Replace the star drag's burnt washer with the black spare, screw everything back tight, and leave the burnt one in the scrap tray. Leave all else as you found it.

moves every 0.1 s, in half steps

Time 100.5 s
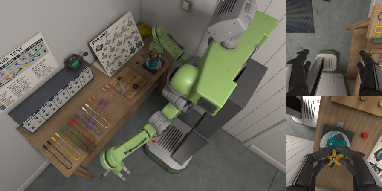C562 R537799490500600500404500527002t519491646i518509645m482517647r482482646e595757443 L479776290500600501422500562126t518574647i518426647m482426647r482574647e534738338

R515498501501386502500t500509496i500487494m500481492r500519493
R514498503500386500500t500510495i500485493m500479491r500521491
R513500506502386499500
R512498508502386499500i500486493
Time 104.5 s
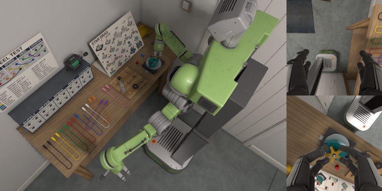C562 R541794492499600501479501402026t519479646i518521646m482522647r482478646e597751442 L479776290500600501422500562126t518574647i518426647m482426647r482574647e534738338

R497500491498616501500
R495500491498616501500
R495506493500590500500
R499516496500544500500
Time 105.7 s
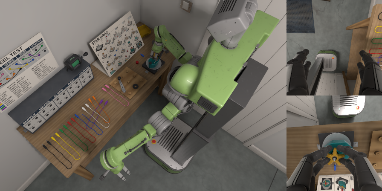C562 R541798491500600500443500418009t519489646i518514646m482520647r482479647e597755442 L479776290500600501422500562126t518574647i518426647m482426647r482574647e534738338

R505500509500394500500t499500500i500498500m500499500r500502500
R506500511500394500500t500503499i500495498m500493498r500507498
R504498511500394500500t500507497i500489495m500487496r500514495
R500498511502394499500t500512494i500483491m500480492r500521491
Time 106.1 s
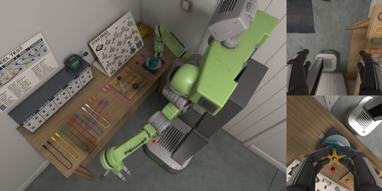C562 R541798493500600500506500400004t518491646i518511646m482519646r482481647e597752443 L479776290500600501422500562126t518574647i518426647m482426647r482574647e534738338

R497498510502394499500i500484492m500480492
R497498510500394500500
R495498508501394502500r500518493
R493496505501394502500
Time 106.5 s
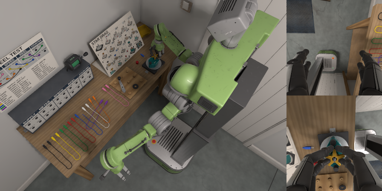C562 R540799495500600500580500440001t519493645i518510645m482517646r482483646e596749444 L479776290500600501422500562126t518574647i518426647m482426647r482574647e534738338

R492496503502394499500
R492498503500394500500
R494498500500416500500
R498494501501458502500
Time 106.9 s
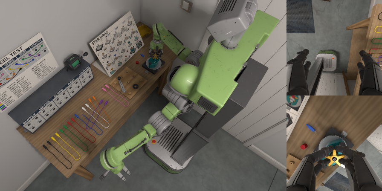C562 R538798496500600500600500508001t519492645i518509645m482517646r482483646e594745445 L479776290500600501422500562126t518574647i518426647m482426647r482574647e534738338

R502494499
Rt500508496i500489495m500484493r500515494
Rt500506497i500492497m500486495r500512496
R502500499500500500500
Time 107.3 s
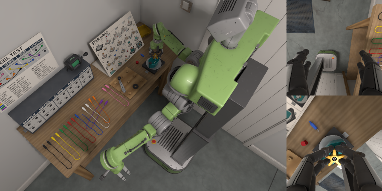C562 R538798496500600500599500513001t519492645i518510645m482518646r482482646e595745444 L479776290500600501422500562126t518574647i518426647m482426647r482574647e534738338

hold
R503492501
R504480500
R504468499
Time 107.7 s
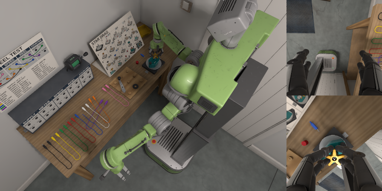C562 R538796496500600500599500513002t519492645i518510645m482518646r482482646e595744445 L479776290500600501422500562126t518574647i518426647m482426647r482574647e534738338

R502460499
R497462492
R490468478500502500500
R480480463500504500500
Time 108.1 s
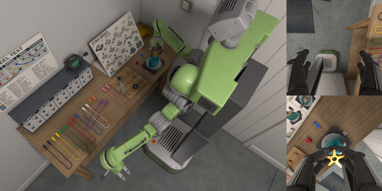C562 R537789494500600501599500513002t519492645i518510645m482518646r482482646e594742444 L479776290500600501422500562126t518574647i518426647m482426647r482574647e534738338

R470490449500504500500
R463504435497506499500
R460516425498508501500
R456524420500510500500
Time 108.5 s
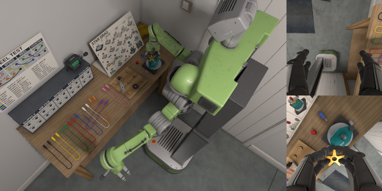C562 R529789481500600500600500508002t519492645i518510645m482518646r482482646e593743441 L479776290500600501422500562126t518574647i518426647m482426647r482574647e534738338

R452532417500510500500t500508497i500490496m500484494r500515495
R454536421499510503500t500507497m500485494r500514495
R460540427499510503500t500508496i500489495m500483493r500516494
R466540436499510503500t500510495i500487494m500481492r500517493
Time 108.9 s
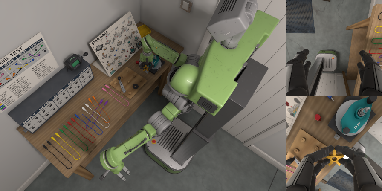C562 R519797465500600501600500501001t519492645i518510645m482517646r482482646e590747437 L479776290500600501422500562126t518574647i518426647m482426647r482574647e534738338

R472540447498508501500i500486494m500480492r500518493
R478540459
R485540471499504503500
R491538482
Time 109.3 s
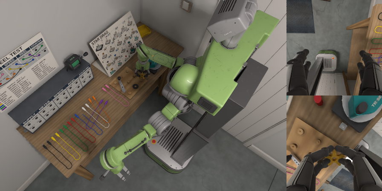C562 R514804456501600501600499497001t519492645i518509645m482517646r482482646e588751436 L479776290500600501422500562126t518574647i518426647m482426647r482574647e534738338

R497532492
R501522497
R503510501t499508496i500490495m500483493r500515494
Rt499506498i500493497m500486495r500512496
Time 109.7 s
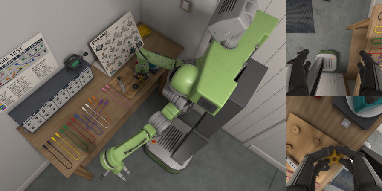C562 R513811454500600500600500496001t519492645i518509645m482517646r482482646e588752435 L479776290500600501422500562126t518574647i518426647m482426647r482574647e534738338

hold
Rt500506497
R504506499
R504520500
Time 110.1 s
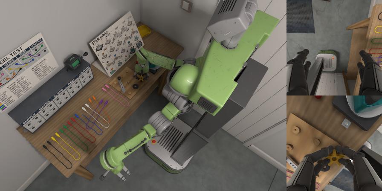C562 R513811454500600500600500496002t518492645i518509645m482517646r482482646e588753435 L479776290500600501422500562126t518574647i518426647m482426647r482574647e534738338

R503526501
R503524501
R504516500t500503499i500496499m500493498r500507498
Rt500500501i500499500m500499500r500501500
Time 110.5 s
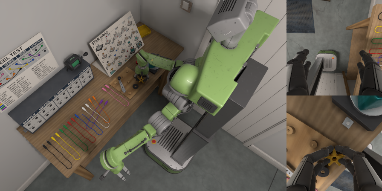C562 R513816454500600500600500496002t518492645i518510645m482517646r482482646e588754435 L479776290500600501422500562126t518574647i518426647m482426647r482574647e534738338

R502500499t500499500i500501500m500501500r500499500
Rt500499500i500502500m500501500r500498500
Rt500498499i500502499m500502499r500498499
Rt500497500i500503500m500503500r500497500
Rt500490500i500508500m500507500r500494500
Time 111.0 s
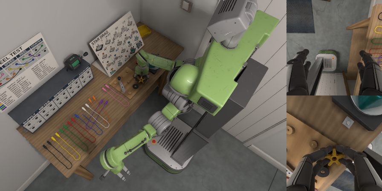C562 R513816454500600500600500496007t518489646i518512645m482520646r482479646e588754435 L479776290500600501422500562126t518574647i518426647m482426647r482574647e534738338

Ri500508501
Ri500507501m500503500r500498500
Rm500499500r500502500
Rt500499501m500497501r500504501
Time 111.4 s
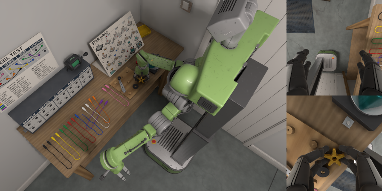C562 R513816454500600500600500496024t518480646i518520646m482525646r482475646e588754435 L479776290500600501422500562126t518574647i518426647m482426647r482574647e534738338

Rm500496500r500503500
hold
Rt500499500
hold
R503490501
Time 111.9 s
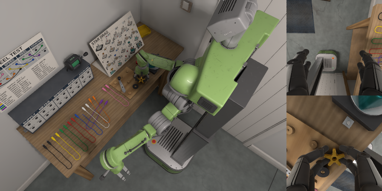C562 R513816454500600500600500496026t518478647i518521646m482522646r482478646e588754435 L479776290500600501422500562126t518574647i518426647m482426647r482574647e534738338

R503474501
R506456504500512500500t500501500r500501500
R508444510500534500500
R511440517500558500500
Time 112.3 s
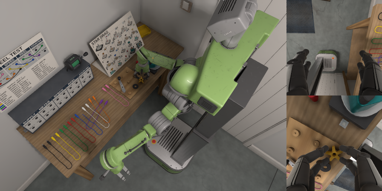C562 R513810455500600500599500489026t518479647i518521646m482521646r482479646e588752436 L479776290500600501422500562126t518574647i518426647m482426647r482574647e534738338

R514444527500580500500
R518454532499594498500
R518460536497600499500
R518466536500600500500
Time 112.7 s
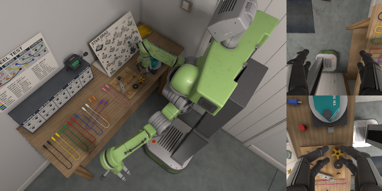C562 R516799460500600500577500436025t518479647i518521646m482521646r482479646e588751437 L479776290500600501422500562126t518574647i518426647m482426647r482574647e534738338

R520470535500600500500
R520474535500600500500
R520476535499600498500
R520476537499600498500
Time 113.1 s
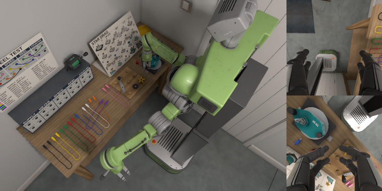C562 R519793468499600500513500401025t518479647i518521646m482521646r482479646e588751439 L479776290500600501422500562126t518574647i518426647m482426647r482574647e534738338

R521476539500598500500
R522480541500598500500
R523482545500598500500
R525490550500596500500
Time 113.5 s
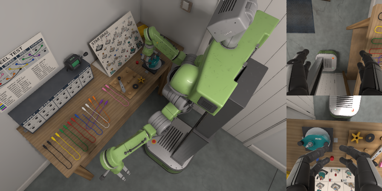C562 R524788477500600500437500422025t518479647i518521646m482521646r482479646e588751442 L479776290500600501422500562126t518574647i518426647m482426647r482574647e534738338

R526502554500594500500
R524524542500572500500
R514546520500534500500
R506554504
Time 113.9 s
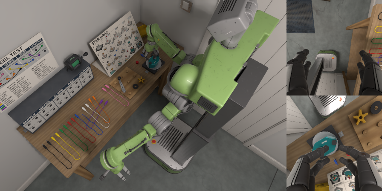C562 R528793486500600500407500462025t518479647i518521646m482521646r482479646e588756445 L479776290500600501422500562126t518574647i518426647m482426647r482574647e534738338

R502550499
R502542499
R502532499
R502520499501498502500t500505500i500495500m500495500r500505500
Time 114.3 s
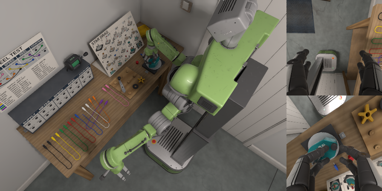C562 R528802486500600500407500462025t518479647i518521646m482521646r482479646e589760444 L479776290500600501422500562126t518574647i518426647m482426647r482574647e534738338

R502508499500492500500i500490500m500490500r500510500
R502502499t500505500r500504500
R503500501500502500500t500505500i500496500m500496500r500505500
R504500500t500501500i500499500r500501500
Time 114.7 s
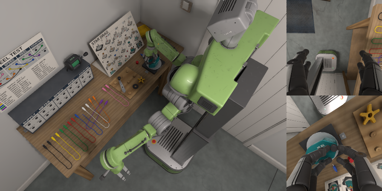C562 R528803486500600500408500460015t518484647i518515647m482513646r482486646e589760444 L479776290500600501422500562126t518574647i518426647m482426647r482574647e534738338

R502498499501498502500t500510495i500485493m500487494r500514494
R499500498501480502500t500519490i500471485m500474486r500527486
R497500497500460500500t500526486i500462477m500467479r500533479
R495498493500432500500m500473483r500527483
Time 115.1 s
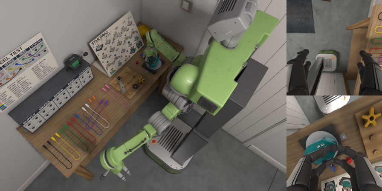C562 R527804485500600500415500448011t519486646i518513646m482505643r482495643e589760444 L479776290500600501422500562126t518574647i518426647m482426647r482574647e534738338

R492498490500404500500r500527483
R494498489500414500500
R498498494500454500500
R502498499
